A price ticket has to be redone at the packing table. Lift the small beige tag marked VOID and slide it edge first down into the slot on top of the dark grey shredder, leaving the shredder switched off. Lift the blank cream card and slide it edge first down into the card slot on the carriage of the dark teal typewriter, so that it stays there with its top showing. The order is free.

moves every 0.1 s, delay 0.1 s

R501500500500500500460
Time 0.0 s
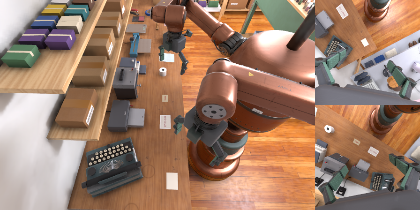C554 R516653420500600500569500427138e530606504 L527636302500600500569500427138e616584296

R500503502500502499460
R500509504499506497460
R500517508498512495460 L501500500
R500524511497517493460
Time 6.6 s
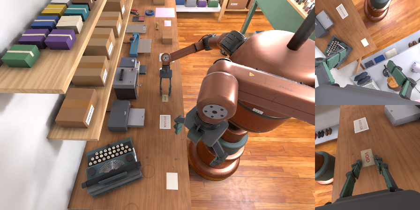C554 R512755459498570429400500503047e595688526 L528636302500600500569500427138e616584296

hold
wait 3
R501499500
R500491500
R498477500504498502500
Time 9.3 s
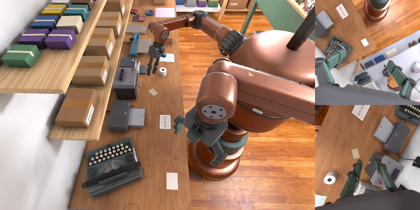C554 R486703464476594477432466435041e568651535 L527636302500600500569500427138e616584296

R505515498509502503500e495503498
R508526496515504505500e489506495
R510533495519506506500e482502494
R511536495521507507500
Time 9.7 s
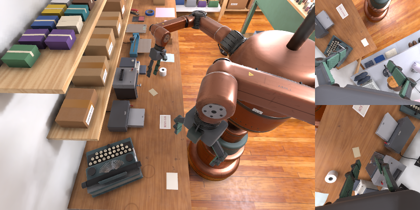C554 R488707463473595485432470433056e567651534 L527636302500600500569500427138e616584296

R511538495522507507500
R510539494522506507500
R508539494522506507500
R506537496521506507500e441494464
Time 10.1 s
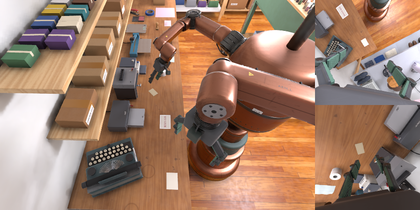C554 R491720461465593511428481433058e555647530 L527636302500600500569500427138e616584296

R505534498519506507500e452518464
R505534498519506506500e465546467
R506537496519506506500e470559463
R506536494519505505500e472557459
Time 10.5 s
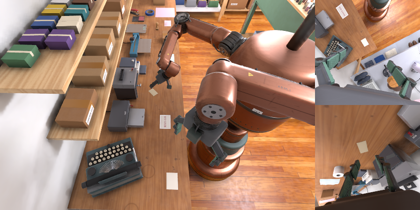C554 R493732460459584536425491435058e538650518 L527636302500600500569500427138e616584296

R504531494517504505500e474542461
R503521495512503504500e482527471
R502511498507502502500
hold
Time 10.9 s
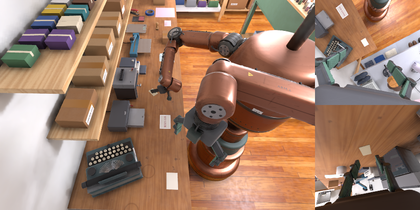C554 R494743459457572554421499438058e529667505 L527636302500600500569500427138e616584296

hold
hold
hold
R500505501
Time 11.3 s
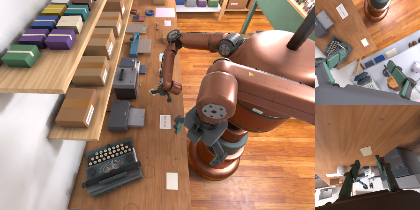C554 R494744459457570556421500439058e528668504 L527636302500600500569500427138e616584296

R499511502e498499499
R498519504e495497496
R496523505e493496494
R497523505e492495494
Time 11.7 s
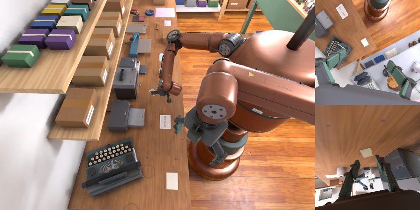C554 R494747459457571556421500439058e527668503 L527636302500600500569500427138e616584296

R498521503e492496493
R499515502e492495493
R500511500e494496495
R500506500
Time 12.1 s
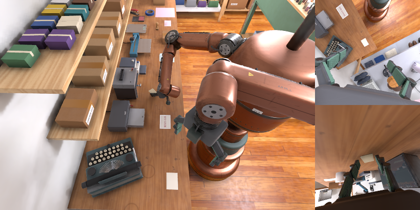C554 R493755460457570556421500439058e525667501 L527636302500600500569500427138e616584296

hold
hold
hold
R501502500499500499490
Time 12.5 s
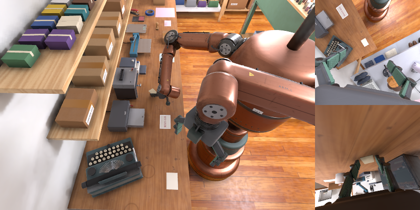C554 R493756460456570556421500439058e524666500 L527636302500600500569500427138e616584296

R501502500499500500490
R501502500499500500490
R500503500500500500490
hold
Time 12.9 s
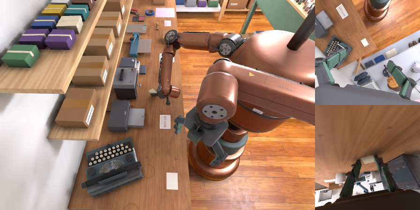C554 R493755461456570556421500439048e524666500 L528636302500600500569500427138e616584296

R499503499499500500495
hold
hold
hold
hold
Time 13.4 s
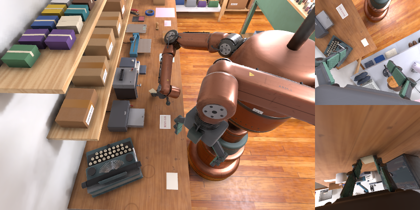C554 R493755461457570556421500439044e524666500 L528636302500600500569500427138e616584296

R499496499e496491500
R499489500e492482499
R498476501496503501500e492470503
R498466502493507503500
R497461503489512505500
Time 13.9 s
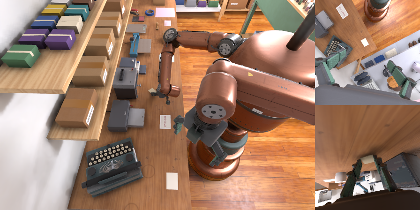C554 R492753461456571556421499439044e522662500 L527636302500600500569500427138e616585296

R495463504486514507500
R494467505485516508500
R493468504485516508500
R494468504485516508500
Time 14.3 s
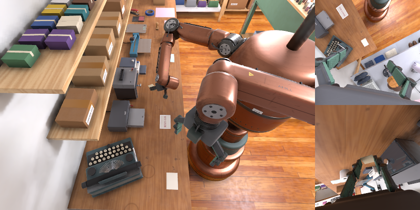C554 R491740462459576551413485453044e523647504 L527636302500600500569500427138e615584296

R494468504485516508500
R494468504484516508500
R493469504484516507500
R492469504484516507500
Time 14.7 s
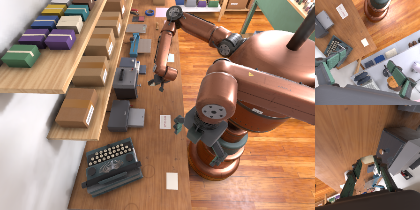C554 R489730463460580544408469474044e525630507 L527636302500600500569500427138e615584296

R491469504485516507500
R491470504485516508500
R490470504484515508500
R489471504484515508500
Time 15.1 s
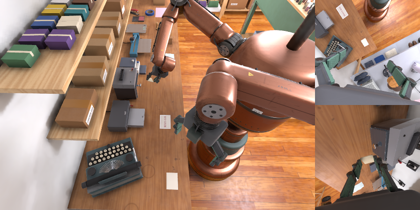C554 R486719465460584537409458497044e529605503 L527636302500600500569500427138e615584296

R488471505484516507500
R487472505484516507500
R486473506484516508500
R485474505484516508500
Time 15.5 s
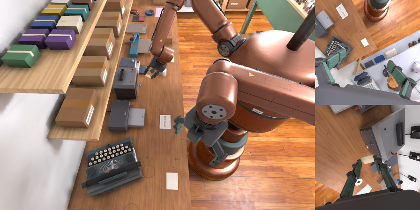C554 R482710466459587528415452522044e536584494 L527636302500600500569500427138e615585296

R484474505485516508500
R483474505485516508500
R482475506485515508500
R481477505484515508500e519490506
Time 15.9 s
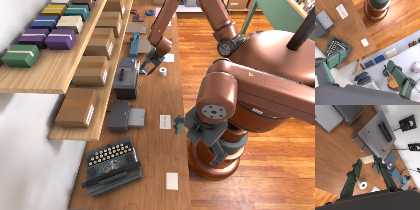C554 R476701468455587521426451546044e544575492 L527636302500600500569500427138e615585296

R480479505484515508500e517497512
R479481504484516508500e513501514
R478484504485516508500
R477486503485516508500
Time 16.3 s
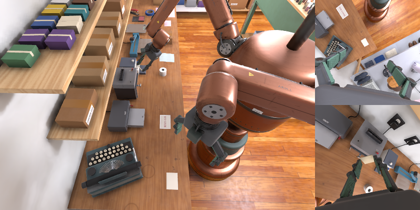C554 R470694469450586513441456567044e550573495 L527636302500600500569500427138e616584296

R477488503485516508500
R475490502484516509500
R474493502484516509500
R472497502485515509500
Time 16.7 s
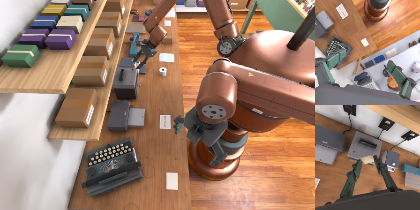C554 R462689470445583508459465584044e552574497 L527636302500600500569500427138e616584296

R471500501485515508500
R470502500485515508500
R469503499485516508500
R469505499485516508500
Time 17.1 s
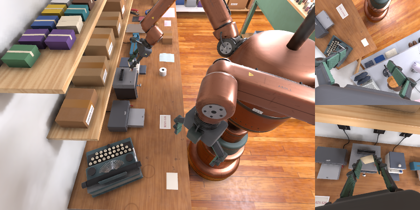C554 R452689471438578504478478595044e548578500 L527636302500600500569500427138e616584296

R469505499485516508500
R473505500487514508500
R479503499489511506500
R487502500494507504500
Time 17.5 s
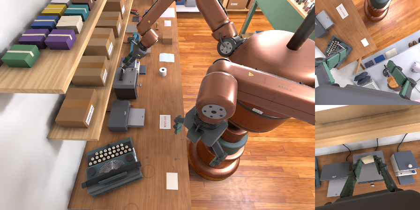C554 R441691470432573502497495600044e543585503 L527636302500600500569500427138e616584296

hold
hold
R501499500
hold
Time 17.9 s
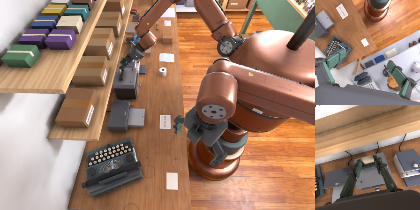C554 R438692470429571502503500600044e541588504 L527636302500600500569500427138e616584296

R501500500
R501503500
R500507500
R500511500
R500513500
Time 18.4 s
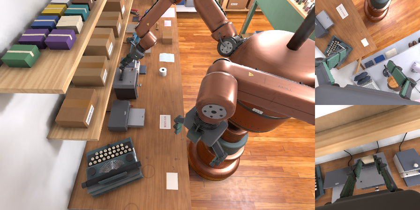C554 R438693470429571502503500600044e541589504 L527636302500600500569500427138e616584296

R500513500
R501514500
R501515500
R501517500
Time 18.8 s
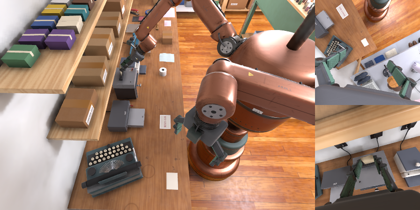C554 R438697471430571502503500600044e539592504 L527636302500600500569500427138e616584296

R500518500
R500519500
R500516500
R501513500
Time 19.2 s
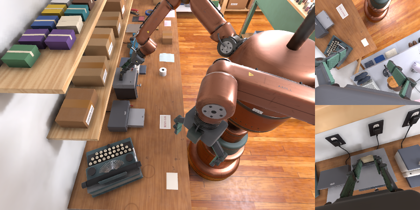C554 R438703471429571502503500600044e536596505 L527636302500600500569500427138e616584296

R501508500
hold
hold
hold
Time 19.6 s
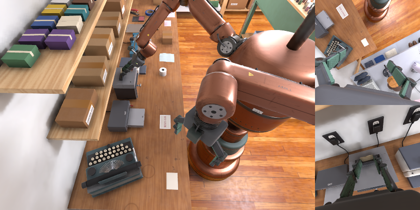C554 R438707471429571502503500600044e535598505 L527636302500600500569500427138e616584296

hold
hold
R501499499
hold
hold
R501499500500500500530
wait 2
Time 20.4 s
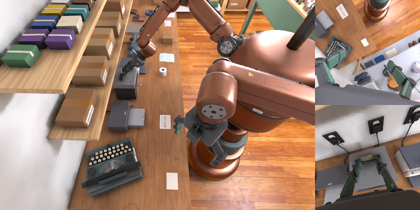C554 R438707470429571502503500600047e535598505 L527636302500600500569500427138e616584296

hold
hold
hold
hold
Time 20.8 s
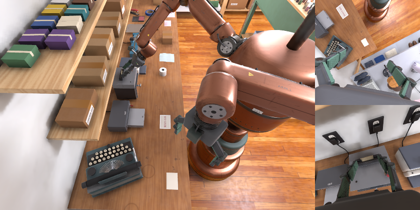C554 R438707471430571502503500600075e535598505 L527636302500600500569500427138e616584296

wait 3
R509495499499502499500 L510500497
R519489498497504498500 L521501494
R534481497496506497500 L536502490
R544476496495509496500 L548503486
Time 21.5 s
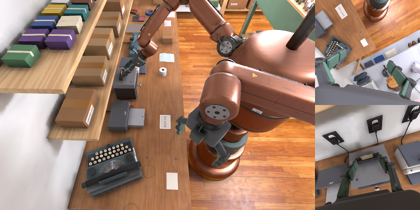C554 R441705470431572503506502600075e536596505 L530636301500600500569500427138e618584294

R550475490494510494500 L554504484
R550479483493512493500 L554504484e552494471
R546485470492513492500 L553504485e551495475
R541492459492514492500 L553504486e551496479
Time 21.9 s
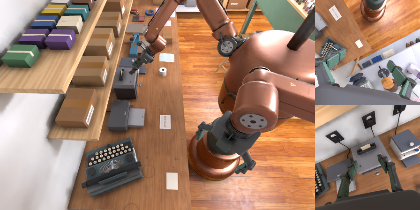C554 R457697467435576506518508598075e544585504 L548638296499600499569500427138e634582283

R534500448492514492500 L554504486e551499480
R529505441492513492500 L554504485e551501482
R524509437492512492500 L553504484e551502485
R521510436493512492500 L553504485
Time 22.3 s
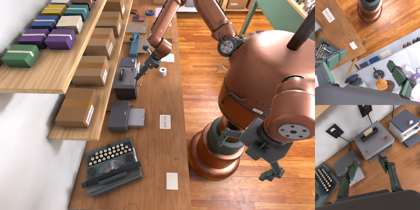C554 R469697450443582508534515593075e542588504 L566639291499600499569500427138e652581276

R520511436493512493500 L553505485
R520510436493512493500 L553504485
R520511436492512493500 L553504485
R520511435492512493500 L552504485
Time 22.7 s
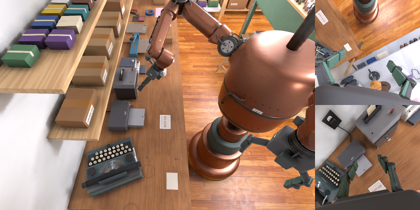C554 R476701428452587508548519586075e527608503 L584641286499600500569500427138e670583272

R520511435493512494500 L546503487
R520511436493512494500 L537503490
R520510436493512494500e467554447 L522502494
R520511436493512493500e472546445
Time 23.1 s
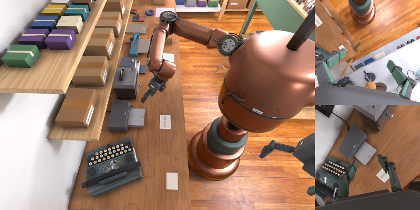C554 R482704407460592507562521576075e512632491 L599642282499600500569500427138e686586271

R520510436493512493500e476539441
R520512436493512493500 L500500500
R520510436492512494500
R520510436492512494500
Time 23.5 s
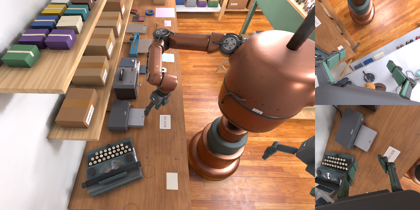C554 R489708385469595504574521564075e504647471 L600642282500600500569500427138e688586271

R521510436492512494500
R520511436492512494500
R520511436492512493500
R520510436492512493500
